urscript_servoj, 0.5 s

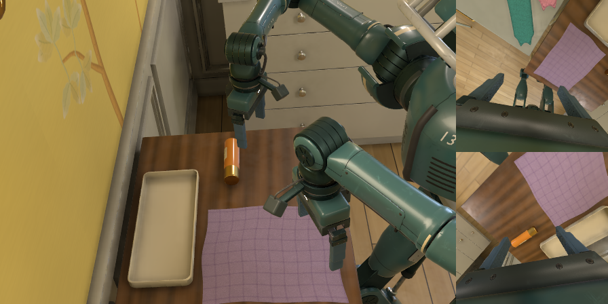R joints 126 64 -111 117 -71 93 -85, 380 -274 210, 0 0 -100, 69 73 0, 93. L joints 125 34 -97 101 -59 97 -112, 400 116 300, 0 0 -100, 0 -100 0, 110. Torso joints 353. Base. Camera 673 676 1103, -17 -70 -69, -94 33 -10
servoj([2.1963, 1.1084, -1.9292, 2.0499, -1.2332, 1.6309, -1.4823]) # right
rq_move(39) # right
servoj([2.1793, 0.5875, -1.6853, 1.7652, -1.0314, 1.6952, -1.9580]) # left
rq_move(0) # left
set_torso([0.353])
set_base([0.000, 0.000, 0.0000])

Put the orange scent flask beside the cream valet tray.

servoj([2.1486, 1.1868, -1.9776, 2.0265, -1.3234, 1.6049, -1.2175]) # right
rq_move(57) # right
